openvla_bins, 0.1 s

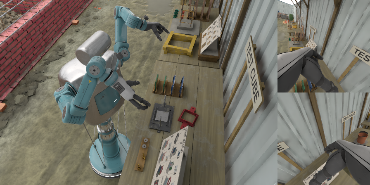R 14 5 895, 66 14 73, 35 81 -47, 96, tips 15 -12 123, 21 106 124, 4 106 125. L 159 -360 1339, 72 68 11, -47 60 -65, 68, tips 15 10 123, 15 -102 125, 6 -44 75. Base. Camera 1421, -2 -68 -73

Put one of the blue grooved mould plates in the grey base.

128 128 128 128 128 128 255 128 128 128 128 128 128 128 128 128 133 133 139 132 127 135 132 128 123 128 128 132 128 128 128 128 128 128 128
